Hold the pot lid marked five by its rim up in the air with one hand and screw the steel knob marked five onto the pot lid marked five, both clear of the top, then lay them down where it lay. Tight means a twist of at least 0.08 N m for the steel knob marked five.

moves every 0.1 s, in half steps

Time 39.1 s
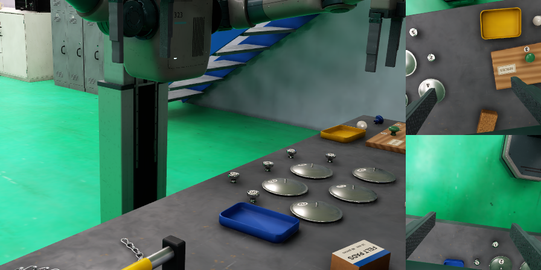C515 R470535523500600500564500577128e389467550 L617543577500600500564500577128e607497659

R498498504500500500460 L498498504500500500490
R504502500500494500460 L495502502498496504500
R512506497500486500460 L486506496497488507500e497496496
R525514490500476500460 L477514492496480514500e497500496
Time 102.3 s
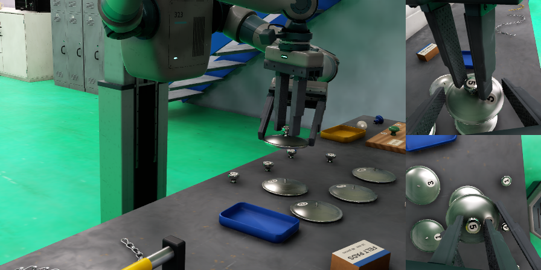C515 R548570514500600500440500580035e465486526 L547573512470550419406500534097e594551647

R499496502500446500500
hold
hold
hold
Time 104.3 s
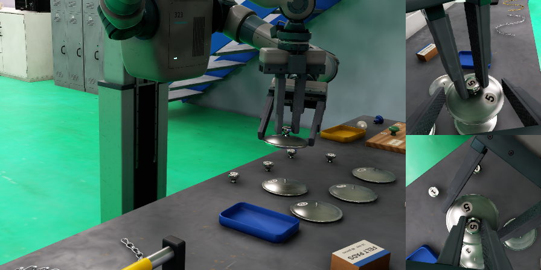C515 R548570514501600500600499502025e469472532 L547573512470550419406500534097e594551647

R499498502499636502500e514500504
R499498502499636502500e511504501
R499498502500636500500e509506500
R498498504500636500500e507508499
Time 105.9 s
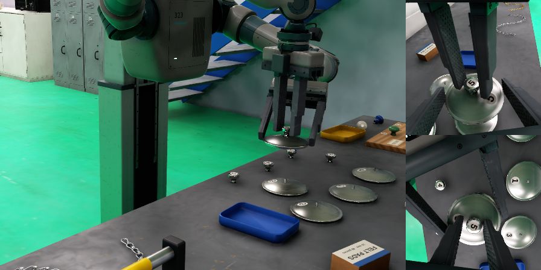C515 R548570513500600500569500427035e468475531 L547573512470550419406500534097e594551647

R500498504500364500500e495538482
R500496504500364500500
R498498504500364500500
R499498502500364500500
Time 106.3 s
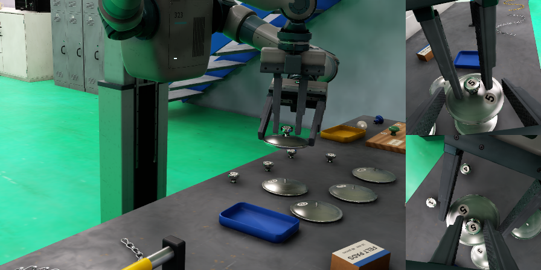C515 R548570514500600500600500495035e466480529 L547573512470550419406500534097e594551647

R499498502500364500500
R500498504500362500500e501530489
R500496504500362500500
R500496504500362500500
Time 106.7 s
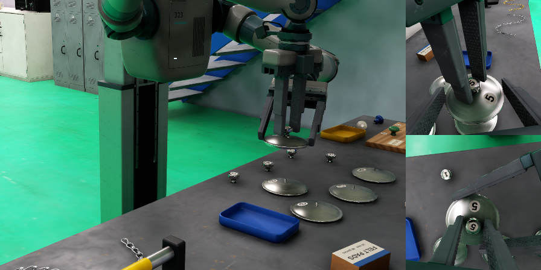C515 R548570514500600501576499566035e465483527 L547573512470550419406500534097e594551647

R499498502498364499500e506512496
R499498502498364499500
R498498504500364500500
R498498504500364500500e509506500
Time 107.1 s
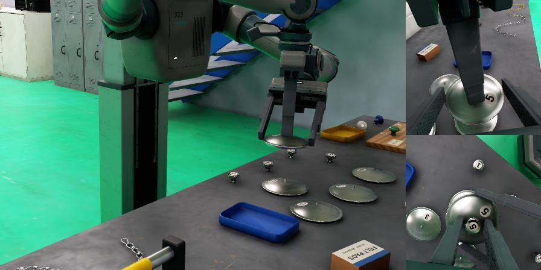C515 R548570514500600500510500600035e465485526 L547573512470550419406500534097e594551647

R499498502500364500500
R501498503500362500500
R500496504500370500500
R498498504498406499500
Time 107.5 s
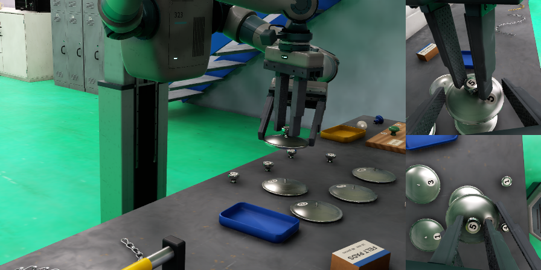C515 R548570514499600501438499579035e465486526 L547573512470550419406500534097e594551647

R499496502498446499500
hold
R500496504500494500500
hold
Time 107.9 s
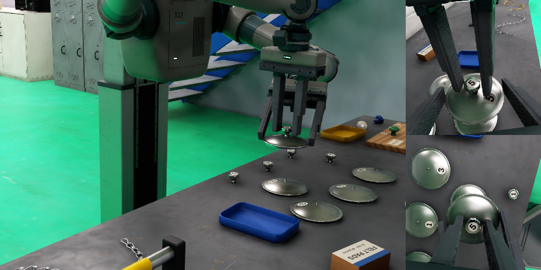C515 R548570513500600500422500562035e464487526 L547573512470550419406500534097e594551647

hold
R499498502500542500485
R499498502500586500500
R499496502500620500500
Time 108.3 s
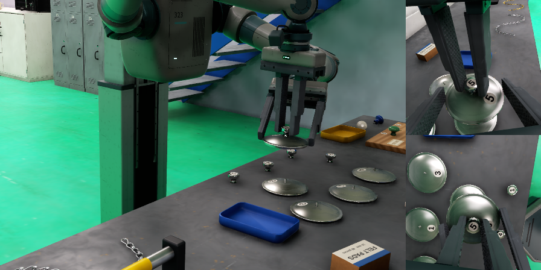C515 R548570513500600500434500575025e465486526 L547573512470550419406500534097e594551647

R500496504500632500500
R498496504499636502500
R498496504499638502493
R498498504499638502504
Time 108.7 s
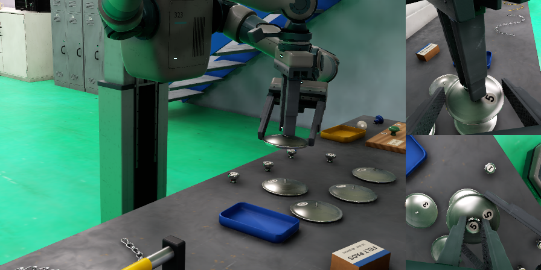C515 R548570513500600500492500600025e466481528 L547573512470550419406500534097e594551647

R498498504500636500500e515484510
R498498504500636500500
R498498504500636500500
R498496504500638500500
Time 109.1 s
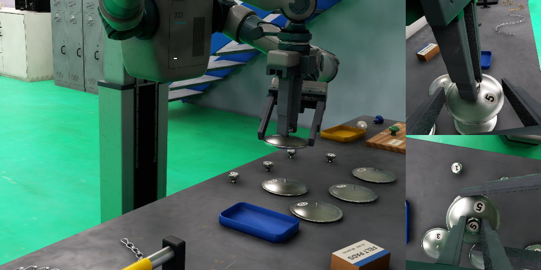C515 R548570513500600500570500571025e467477530 L547573512470550419406500534097e594551647

R500496504500638500500
R500496504500636500500
R500496504500636500500e520482514
R498498504500636500500e516492508
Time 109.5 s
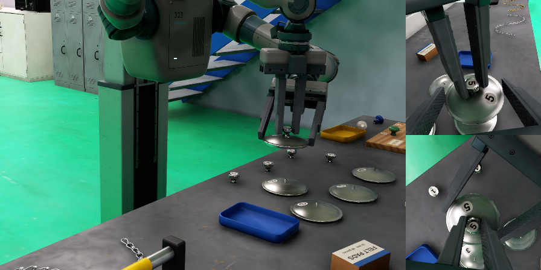C515 R548570513500600500599500512025e469472533 L547573512470550419406500534097e594551647

R498498504500638500500e512500503
R498498504500636500500e509504500
R498498504500636500500e509506500
R498496504502636501500e510508498
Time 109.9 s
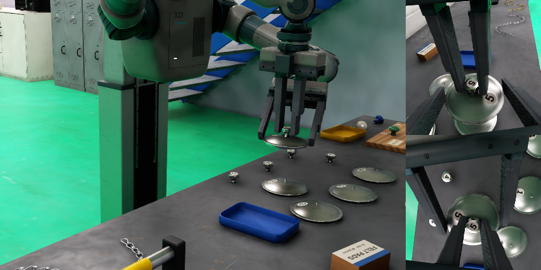C515 R548570513501600500574499433025e470471533 L547573512470550419406500534097e594551647

R498498504502630501500e510508498
R500496504502596501500
hold
hold
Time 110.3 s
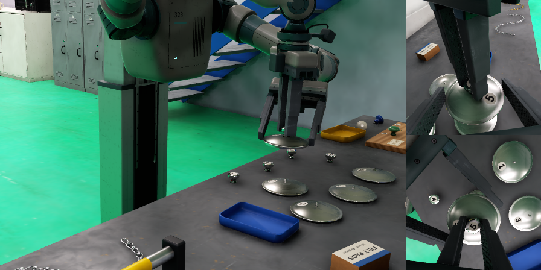C515 R548570513500600500525500403025e470471533 L547573512470550419406500534097e594551647

R500498504500506500500
hold
hold
hold
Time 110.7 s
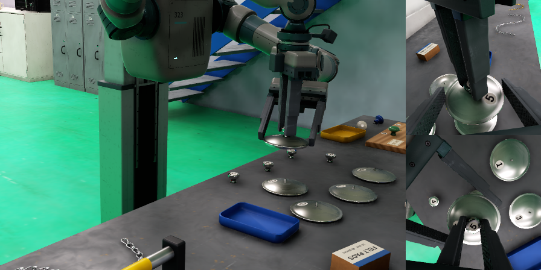C515 R548570513500600500522500402025e470471533 L547573512470550419406500534097e594551647

R498496504500456500510
R500496504500414500500
R498498504500378500500
R499498502500368500500e492542479
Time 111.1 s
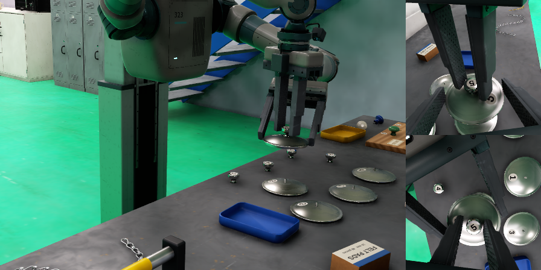C515 R548570514500600500562500422035e469473532 L547573512470550419406500534097e594551647

R499498502500364500500
R499498502500362500500
R498498504500362500500
R498498504500362500500
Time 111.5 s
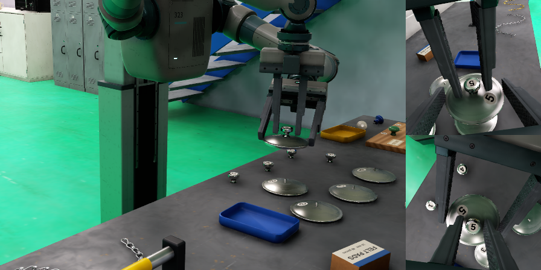C515 R548570514501600500599500487035e466478529 L547573512470550419406500534097e594551647

R498496504500362500500e500534487
R501496503500362500500
R499498502500362500500
R501498503500362500500
